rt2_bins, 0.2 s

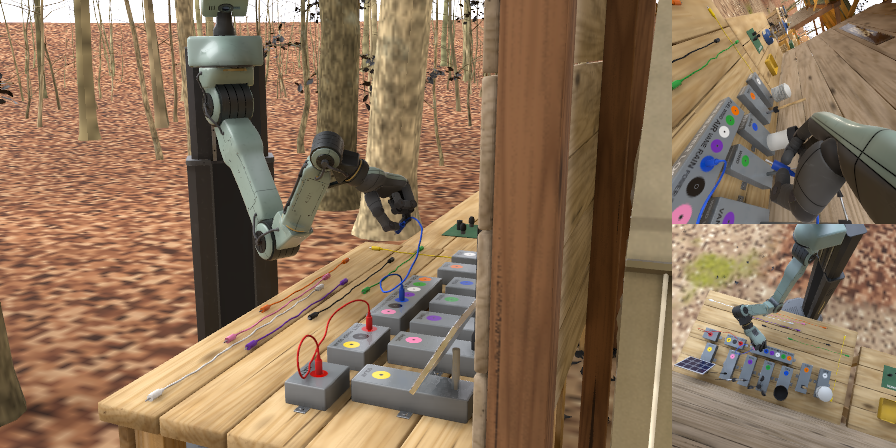R 494 385 233, 30 41 -86, -62 77 15, 1, tips 23 40 129, 25 67 131, 8 54 76, -14 51 68. Base. Camera 2086 -21 625, -96 15 -23, 16 99 -2

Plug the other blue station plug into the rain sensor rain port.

0 117 145 125 137 111 169 255 128 128 128 128 128 128 128 128 128 128 128 128 128 128 128
